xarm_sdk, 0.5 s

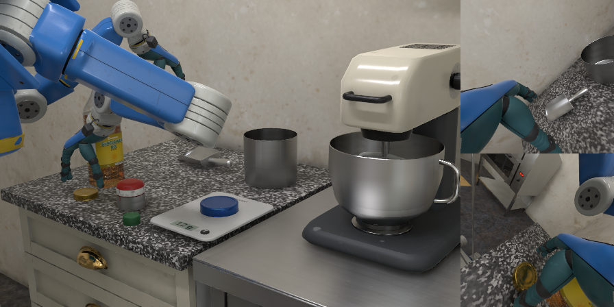R 351 29 44, 0 -1 -100, -13 99 0, 96, tips 15 -9 123, 21 103 125, 4 104 125. L 615 4 207, 0 0 -100, -100 0 0, 96, tips 15 12 123, 21 -106 124, 4 -106 125. Camera -417 -1071 466, 74 62 -27, 64 -77 -2
right.set_servo_cartesian([351.4, 29.4, 44.4, -179.7, -0.3, -172.5])
right.set_gripper_position(850)
right.move_thumb(15.1, -9.5, 123.4)
right.move_index(21.3, 103.0, 125.2)
right.move_middle(3.7, 103.7, 125.2)
left.set_servo_cartesian([614.8, 4.3, 207.2, 179.8, 0.1, -90.0])
left.set_gripper_position(850)
left.move_thumb(15.1, 11.9, 123.1)
left.move_index(21.2, -105.6, 124.3)
left.move_middle(4.0, -106.2, 125.3)

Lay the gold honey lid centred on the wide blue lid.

right.set_servo_cartesian([351.3, 24.6, 28.8, -179.9, -0.1, -172.5])
right.set_gripper_position(703)
right.move_thumb(15.1, -0.5, 124.4)
right.move_index(21.3, 91.9, 125.2)
right.move_middle(3.7, 91.7, 125.2)
left.set_servo_cartesian([614.7, 3.8, 207.1, 179.9, 0.1, -90.0])
